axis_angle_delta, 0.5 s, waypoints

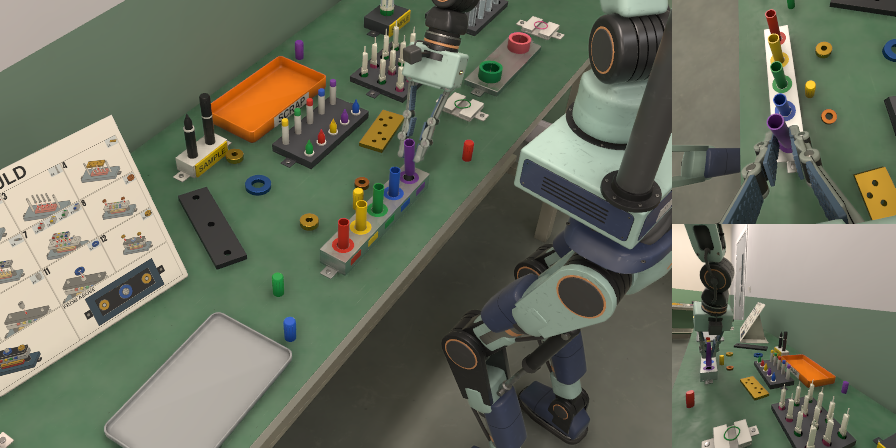R 301 179 98, -14 48 -87, 96 26 -1, 17. Base. Camera -388 1126 1051, 48 -52 -70, -73 -68 1

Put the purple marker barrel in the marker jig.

position: -0.1 0.2 -0.9; rotation: 0.94 -0.33 0.05 0.7; gripper: 0.9
base: 0.1 0.1 0.0
